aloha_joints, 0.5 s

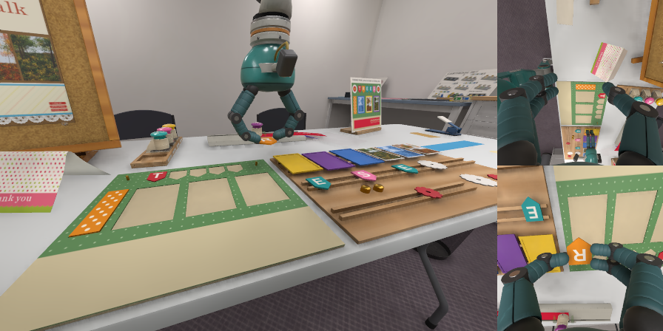R joints 118 63 -86 112 98 -80 -17, 470 -129 844, -2 1 -100, -1 100 1, 28, tips 0 -24 129, 12 21 131, -12 21 130. L joints 154 97 -99 118 -60 100 52, 399 295 1044, 0 0 -100, 100 0 0, 67, tips 0 43 146, 12 -41 146, -12 -41 146. Torso joints 373. Base. Head -14 24. Camera 183 -23 929, 89 -23 -41, -25 -97 0
[2.689, 1.691, -1.721, 2.055, -1.051, 1.742, 0.905, 0.53, 0.000, 0.043, 0.146, 0.012, -0.041, 0.146, -0.012, -0.041, 0.146, 2.055, 1.105, -1.501, 1.948, 1.711, -1.388, -0.302, 0.22, 0.000, -0.024, 0.129, 0.012, 0.021, 0.131, -0.012, 0.021, 0.130, 0.373, 0.000, 0.000, 0.000, -0.250, 0.419]

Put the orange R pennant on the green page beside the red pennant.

[2.688, 1.692, -1.721, 2.055, -1.051, 1.740, 0.904, 0.54, 0.000, 0.043, 0.146, 0.012, -0.042, 0.146, -0.012, -0.042, 0.146, 2.099, 0.649, -1.509, 1.489, 1.714, -1.395, -0.300, 0.19, 0.000, -0.022, 0.128, 0.012, 0.020, 0.130, -0.012, 0.020, 0.130, 0.373, 0.000, 0.000, 0.000, -0.249, 0.419]
